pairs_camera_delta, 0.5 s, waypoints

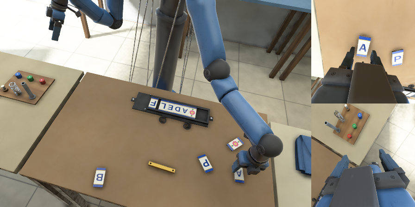R -505 -350 1015, -44 73 52, -44 -68 59, 94. L 348 267 829, -6 60 80, -99 -14 3, 50. Base. Camera 843, 6 -60 -80

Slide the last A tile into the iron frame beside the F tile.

R: position x=+0 y=+0 z=+0 | L: position x=-1 y=+19 z=+19 rotation rx=-0.3 ry=-0.6 rz=-0.2 | base forward=+0 left=+0 turn_left=+0.0
